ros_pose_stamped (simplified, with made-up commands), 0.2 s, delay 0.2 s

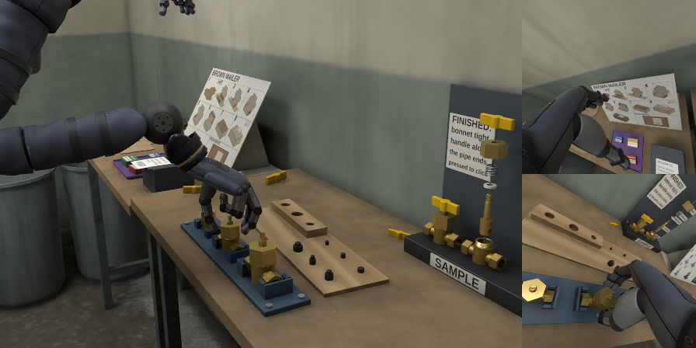R 157 -496 64, 0 0 -100, 53 -85 0, 40, tips 15 20 124, 24 74 126, 6 74 126, -10 41 58, -22 41 52. L 580 -93 427, 0 0 -100, -100 0 0, 96, tips 15 12 123, 21 -106 124, 4 -106 125, -13 -107 122, -28 -104 102. Base. Camera -624 -1000 448, 83 47 -30, 48 -88 -3
right_pose: {position: {x: 0.1569, y: -0.4957, z: 0.0635}, orientation: {x: -0.962, y: -0.274, z: 0.000, w: 0.000}}
right_gripper: {position: 0.0397}
right_thumb: {thumb_x: 0.0152, thumb_y: 0.0196, thumb_z: 0.1241}
right_index: {index_x: 0.0238, index_y: 0.0744, index_z: 0.1255}
right_middle: {middle_x: 0.0059, middle_y: 0.0743, middle_z: 0.1258}
right_ring: {ring_x: -0.0096, ring_y: 0.0409, ring_z: 0.0581}
right_little: {little_x: -0.0220, little_y: 0.0413, little_z: 0.0516}
left_pose: {position: {x: 0.5803, y: -0.0935, z: 0.4273}, orientation: {x: 0.707, y: -0.707, z: 0.000, w: 0.000}}
left_gripper: {position: 0.0960}
left_thumb: {thumb_x: 0.0151, thumb_y: 0.0120, thumb_z: 0.1231}
left_index: {index_x: 0.0211, index_y: -0.1057, index_z: 0.1242}
left_middle: {middle_x: 0.0040, middle_y: -0.1062, middle_z: 0.1253}
left_ring: {ring_x: -0.0125, ring_y: -0.1069, ring_z: 0.1216}
left_little: {little_x: -0.0281, little_y: -0.1044, little_z: 0.1022}
base: {forward: 0.0000, left: 0.0000, turn_left: 0.000}

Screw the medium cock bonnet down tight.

right_pose: {position: {x: 0.1581, y: -0.4954, z: 0.0634}, orientation: {x: -0.878, y: -0.479, z: 0.001, w: -0.001}}
right_gripper: {position: 0.0401}
right_thumb: {thumb_x: 0.0154, thumb_y: 0.0190, thumb_z: 0.1241}
right_index: {index_x: 0.0238, index_y: 0.0746, index_z: 0.1255}
right_middle: {middle_x: 0.0059, middle_y: 0.0743, middle_z: 0.1257}
right_ring: {ring_x: -0.0097, ring_y: 0.0403, ring_z: 0.0639}
right_little: {little_x: -0.0210, little_y: 0.0392, little_z: 0.0581}
base: {forward: 0.0000, left: -0.0001, turn_left: 0.000}
